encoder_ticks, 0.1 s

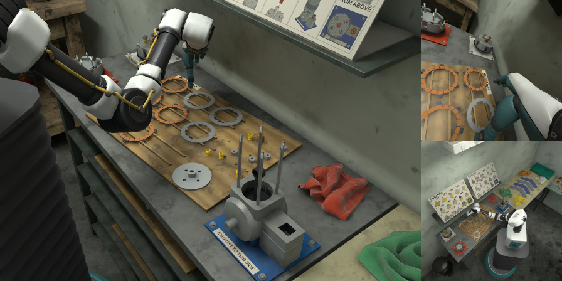R joints 24 25 89 42 -78 -22, 551 -331 117, 2 6 -100, 91 40 4, 96, tips 15 -21 118, 21 111 122, 4 115 120, -13 116 116, -28 111 98. Torso joints 449. Base. Camera -533 -752 759, 75 24 -61, 31 -95 0
2324,2331,3063,2525,1164,1801,96,15,-21,118,21,111,122,4,115,120,-13,116,116,-28,111,98,449,0,0,2048

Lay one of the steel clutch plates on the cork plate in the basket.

2325,2329,3064,2521,1162,1801,96,15,-21,118,21,115,119,4,115,120,-13,116,116,-28,112,96,449,3,-3,2017
